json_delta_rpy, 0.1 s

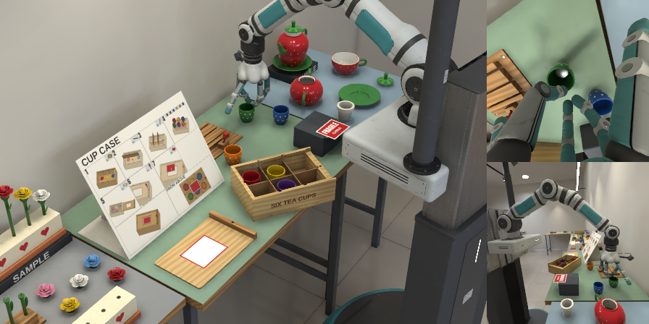R 699 2 83, -1 0 -100, -94 -35 1, 13, tips 0 -15 146, 113 -36 130, 8 12 147, -8 12 146, -113 -36 129. Base. Camera -849 1550 1435, 58 -56 -59, -70 -71 -1

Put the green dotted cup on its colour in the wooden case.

{"arm": {"position": {"x": -0.3, "y": -0.2, "z": 0.3}, "grip": 0.09}}
